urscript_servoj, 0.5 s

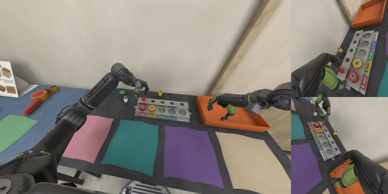R joints 105 79 -100 119 -91 56 -172, 441 -287 1018, 0 0 -100, 84 55 0, 52, tips 15 13 125, 24 80 126, 6 81 126, -10 40 66, -21 39 59. L joints 57 29 -41 98 55 -84 8, 544 103 985, -1 -1 -100, -78 62 0, 51, tips 15 -13 125, 24 -80 125, 6 -80 125, -10 -40 66, -21 -39 59. Torso joints 424. Base. Head 9 43. Camera 104 11 1398, 72 11 -69, 15 -99 0
servoj([1.8344, 1.3709, -1.7532, 2.0684, -1.5818, 0.9697, -3.0003]) # right
rq_move(117) # right
set_thumb([0.015, 0.013, 0.125]) # right
set_index([0.024, 0.080, 0.126]) # right
set_middle([0.006, 0.081, 0.126]) # right
set_ring([-0.010, 0.040, 0.066]) # right
set_little([-0.021, 0.039, 0.059]) # right
servoj([0.9873, 0.5015, -0.7153, 1.7076, 0.9686, -1.4740, 0.1456]) # left
rq_move(119) # left
set_thumb([0.015, -0.013, 0.125]) # left
set_index([0.024, -0.080, 0.125]) # left
set_middle([0.006, -0.080, 0.125]) # left
set_ring([-0.010, -0.040, 0.066]) # left
set_little([-0.021, -0.039, 0.059]) # left
set_torso([0.424])
set_base([0.000, 0.000, 0.0000])
set_head([0.1504, 0.7581])

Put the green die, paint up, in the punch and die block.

set_middle([0.006, 0.080, 0.126]) # right
set_ring([-0.010, 0.041, 0.065]) # right
set_little([-0.022, 0.039, 0.059]) # right
servoj([0.9859, 0.5796, -0.6622, 1.6276, 0.9078, -1.4606, 0.2135]) # left
rq_move(78) # left
set_thumb([0.015, -0.006, 0.125]) # left
set_index([0.024, -0.087, 0.125]) # left
set_middle([0.006, -0.088, 0.125]) # left
set_base([0.000, 0.000, -0.0001])
